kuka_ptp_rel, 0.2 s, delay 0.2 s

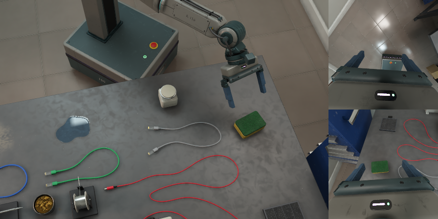R joints 36 6 55 -20 -53 35, 817 -379 178, 60 -37 -71, -51 -86 1, 110. L joints 44 0 63 0 -106 0, 725 240 246, 0 0 -100, 0 -100 0, 110. Torso joints 905. Camera 878 -1026 1230, -22 39 -89, 85 52 2

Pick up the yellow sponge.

R: PTP_REL {A1 0.68, A2 -0.07, A3 -1.14, A4 0.08, A5 0.36, A6 -0.10}
